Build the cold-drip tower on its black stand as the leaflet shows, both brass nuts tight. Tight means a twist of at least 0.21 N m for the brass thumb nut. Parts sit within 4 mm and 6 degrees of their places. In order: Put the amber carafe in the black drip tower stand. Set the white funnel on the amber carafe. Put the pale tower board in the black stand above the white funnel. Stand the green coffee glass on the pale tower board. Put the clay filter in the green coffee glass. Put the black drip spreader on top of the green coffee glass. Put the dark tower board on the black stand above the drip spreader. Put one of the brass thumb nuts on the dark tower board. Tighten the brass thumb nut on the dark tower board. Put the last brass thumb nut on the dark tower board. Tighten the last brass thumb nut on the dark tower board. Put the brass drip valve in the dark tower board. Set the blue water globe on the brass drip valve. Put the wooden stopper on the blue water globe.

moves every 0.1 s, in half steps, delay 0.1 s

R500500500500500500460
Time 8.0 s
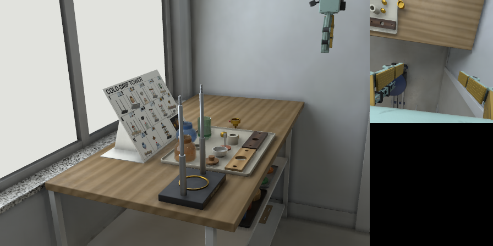C518 R659556670500600500541500591176e688398583

R489502493500500500460
R472506482500500500460
R448510466500500500460
R428514453500500500460
R415516442500500500460
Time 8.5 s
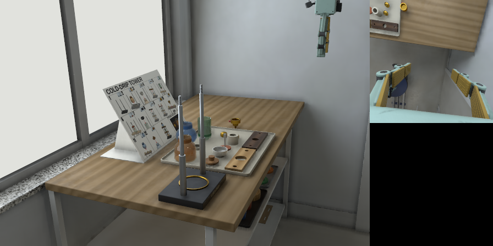C518 R649558664500600500541500591124e682397580

R407518438500500500460
R407518438500500500460
R406520436498500501470
R404518437
R407518438
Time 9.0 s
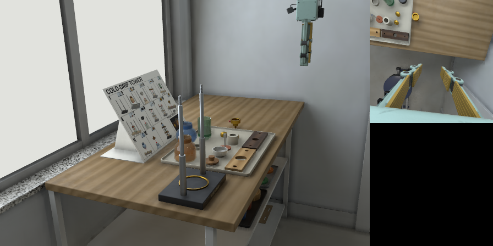C518 R625563648501600500542499591066e667398573

R407518438
R407520438
R405520439
R405518439
R407518438
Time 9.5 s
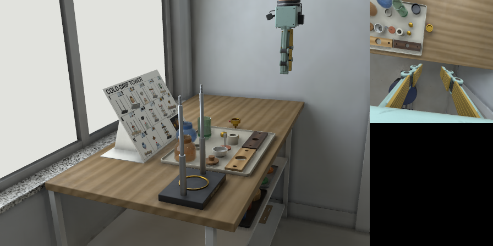C518 R600568632501600500542499591066e651400565

R407518438
R407520438
R407518438
R405518439
R405518439
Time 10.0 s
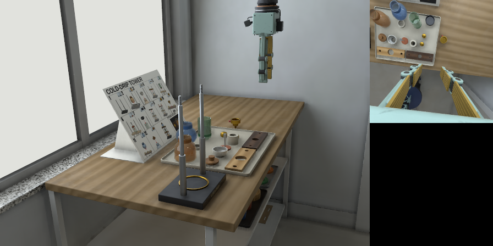C518 R576572616501600500542499591066e636405557

R407520438
R406518436
R407520438
R405520439
R405520439
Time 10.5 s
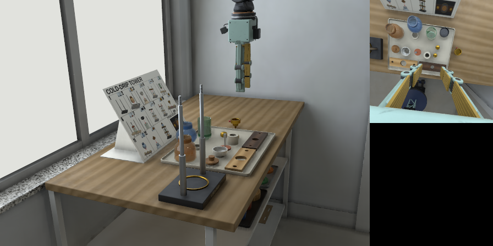C518 R551577600501600500542499591066e620413548

R406518436
R407520438
R407520438
R408524439
R407526438
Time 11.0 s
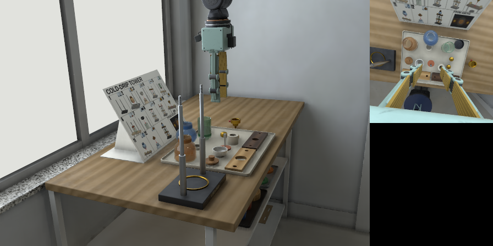C518 R527583584502600500542499591066e605424539

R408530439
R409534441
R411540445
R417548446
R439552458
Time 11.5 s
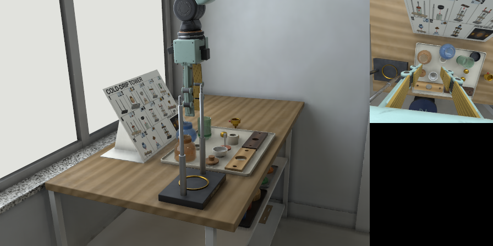C518 R506591570502600500542499591066e594436531

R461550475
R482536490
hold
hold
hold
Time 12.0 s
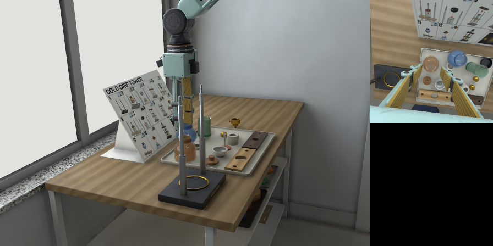C518 R499599565501600500542500591066e587447528

hold
hold
R510498505
R523498507
R538502512
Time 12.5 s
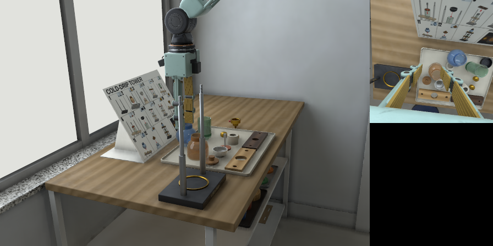C518 R501599566500600500541500591066e588444529

R544506510
R537516510
R522518505
R508514502
R503506501
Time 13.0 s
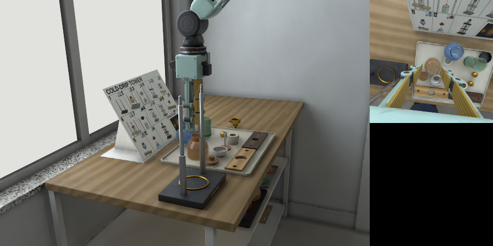C518 R508602568499600500542501591066e591441531

hold
hold
R508510502
R515520505
R512532504
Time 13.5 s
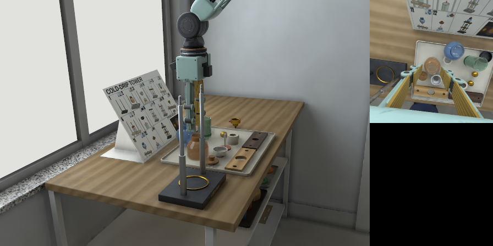C518 R510604568500600500542500591066e591442532

R504538502
R502538499
R500530500
R500514500
hold
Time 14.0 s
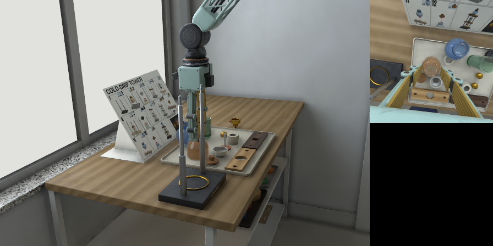C518 R510612569500600500542500591066e589447533

hold
hold
R500500500500500500475
hold
hold
hold
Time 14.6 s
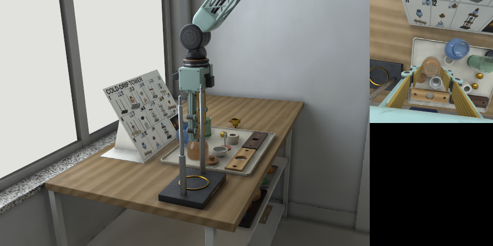C518 R511612569500600500542500591059e589447533

hold
hold
R500490500
R500472500500500500490
R498454501
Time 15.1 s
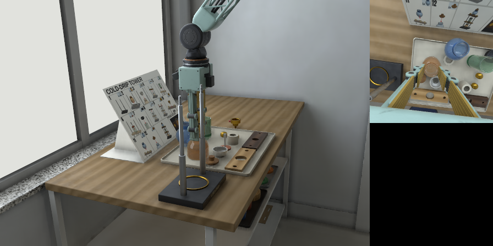C518 R511610569500600500542500591047e590445533

R498448501
R500460500
hold
hold
hold
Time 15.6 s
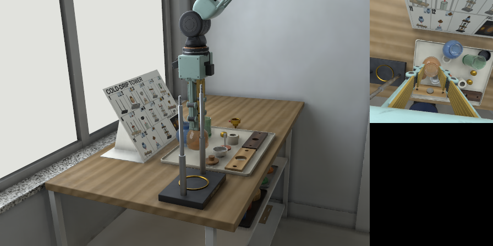C518 R511602569500600500542500591047e592440532

R500498500
R498488497
R496470490
R489458471
R478454443
